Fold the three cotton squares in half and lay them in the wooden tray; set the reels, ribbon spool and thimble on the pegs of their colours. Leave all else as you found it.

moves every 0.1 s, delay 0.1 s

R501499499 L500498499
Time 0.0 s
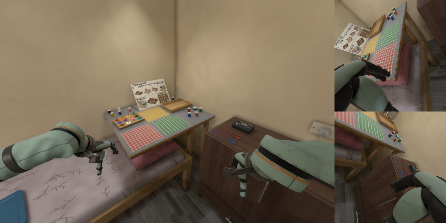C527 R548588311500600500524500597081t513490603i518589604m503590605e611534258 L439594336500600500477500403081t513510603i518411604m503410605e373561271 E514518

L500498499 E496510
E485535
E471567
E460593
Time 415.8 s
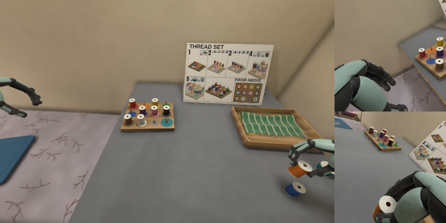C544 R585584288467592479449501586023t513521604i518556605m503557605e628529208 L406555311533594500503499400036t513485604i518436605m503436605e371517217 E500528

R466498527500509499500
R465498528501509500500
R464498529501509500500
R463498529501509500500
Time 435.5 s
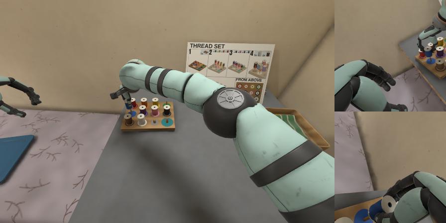C544 R455588357495600503443495582023t513520605i517556606m503556605e527539288 L407555311533594500503499400036t513485604i518436605m503436605e372516216 E500528

R504498497
R503498497
hold
hold
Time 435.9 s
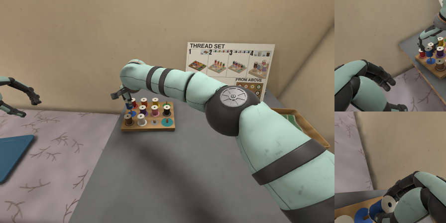C544 R455588357495600503443495582023t513520605i517556606m503556605e528538289 L407555311533594500503499400036t513485604i518436605m503436605e372516216 E500528

hold
R502500498500500501500
R503502498499500502500
R503503498
R502503498
R501503498
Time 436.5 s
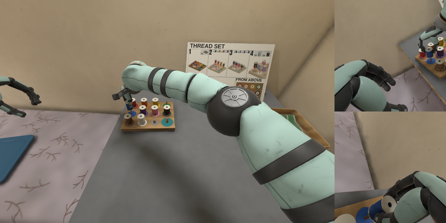C544 R455590357493600502443495582023t513520605i517556606m503556605e529539289 L407555311533594500503499400036t513485604i518436605m503436605e372516216 E500528

R501503498
R502503497
R502503497
R502503498
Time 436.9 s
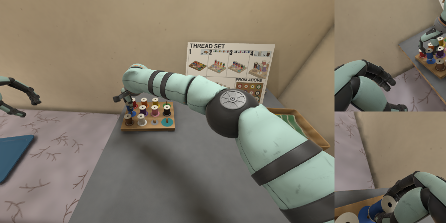C544 R455592357493600502443495582023t513520605i517556606m503556605e529540289 L407555311533594500503499400036t513485604i518436605m503436605e372516216 E500528

R502504498
R501504498
R501503498
R501503498e495503498
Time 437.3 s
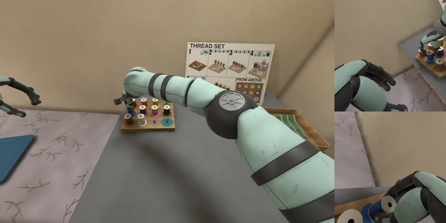C544 R455595357493600502444495582023t513520605i517556606m503556605e528542289 L407555311533594500503499400036t513485604i518436605m503436605e372516216 E500528

R502503498
R502503498
R502503498
R501503498
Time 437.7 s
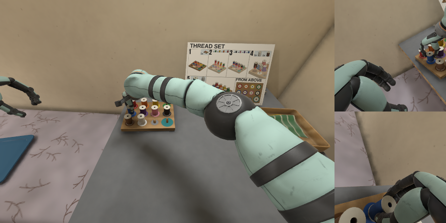C544 R455597357493600502443495582023t513520605i517556606m503556605e528542289 L407555311533594500503499400036t513485604i518436605m503436605e372516216 E500528

R501503498
R502501498t500510498m501498500
hold
R502499498
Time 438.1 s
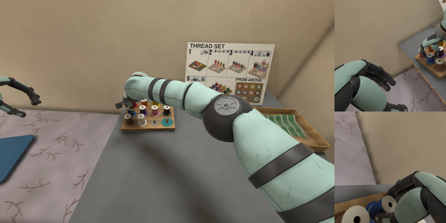C544 R455598357493600502443495582024t512520605i517556606m504557605e528543289 L407555311533594500503499400036t513485604i518436605m503436605e372516216 E500528

hold
Rt501509498i500493498
Rt500504499i500497499m500499499
Rt500499500i500501500m500501500
Rt500499500
Rt500498500i500502500m500502500
Rt500498500i500502500m500503500
Rt500496500i500504500m500504500
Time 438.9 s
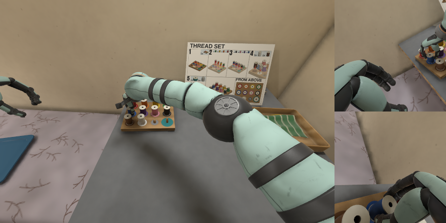C544 R455599357493600502443495582028t512518605i518559606m504559605e528543289 L407555311533594500503499400036t513485604i518436605m503436605e372516216 E500528

Rt501495500i500507500m500506500
Rt501497500i500505500
hold
hold
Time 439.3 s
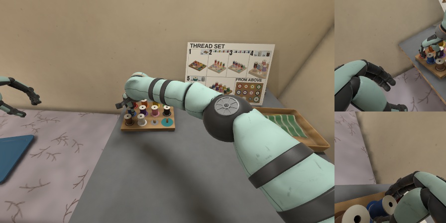C544 R455599357493600502443495582038t513514605i518564606m504565605e528543289 L407555311533594500503499400036t513485604i518436605m503436605e372516216 E500528

hold
R502495498
R502491498t500498500i500502500m500502500
R501487497
R501485497
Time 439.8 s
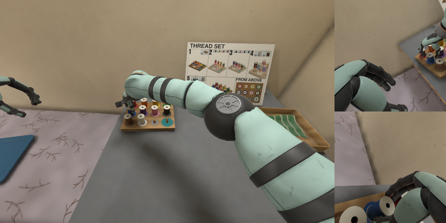C544 R455596357493600502444495582041t512513605i518566606m504566605e528542289 L407555311533594500503499400036t513485604i518436605m503436605e372516216 E500528

R501484498
R503484497
R511488494
R522493490
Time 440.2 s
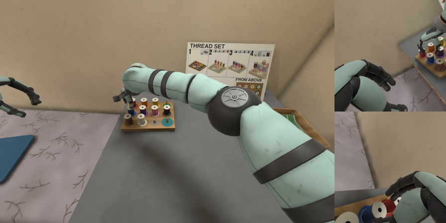C544 R456590356493600502444494582042t512512605i518566606m504567605e529539289 L407555311533594500503499400036t513485604i518436605m503436605e372516216 E500528

R533495485e537475507
R541495481499500499500
R544495479
R544495479499501499500
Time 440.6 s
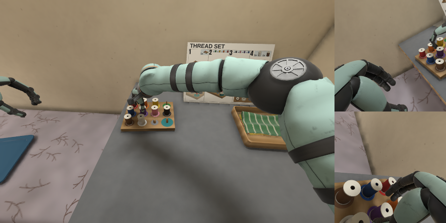C544 R473589349494600502444494582042t512512605i518566606m504567605e550525292 L407555311533594500503499400036t513485604i518436605m503436605e372516216 E500528

R543496480
R543496480
R544498480498500499500
R543498480e537490489
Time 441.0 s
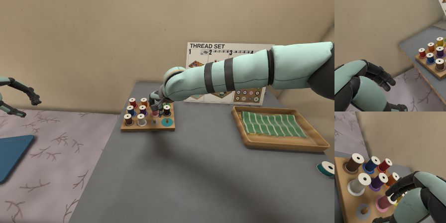C544 R492588341494600502444495583042t512512605i518566606m504567605e569517288 L407555311533594500503499400036t513485604i518436605m503436605e372516216 E500528

R543499479499500499500e536489486
R544499479
R544500479
R544499479
